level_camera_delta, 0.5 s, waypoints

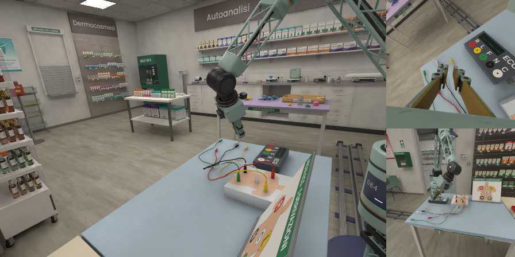R 214 319 902, 34 79 51, 31 42 -85, 18. Camera 451, -2 30 95, 100 6 0

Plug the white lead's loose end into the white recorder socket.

R489533595497461446500
